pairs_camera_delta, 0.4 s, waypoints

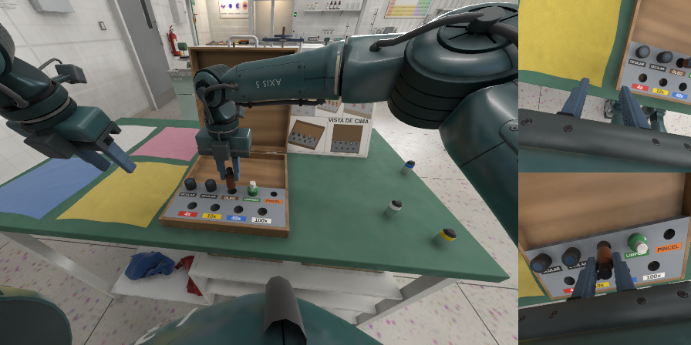R -74 6 441, 0 76 65, 100 5 -7, 24. L -282 -15 339, 2 54 84, 99 7 -7, 45. Base. Head 6 40. Camera 1181, 0 -76 -64

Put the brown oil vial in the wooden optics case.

R: position x=-1 y=+8 z=+8 rotation rx=+0.1 ry=-0.1 rz=+0.1 grip=-4 | L: position x=+0 y=+0 z=+0 | base forward=+0 left=+0 turn_left=+0.0
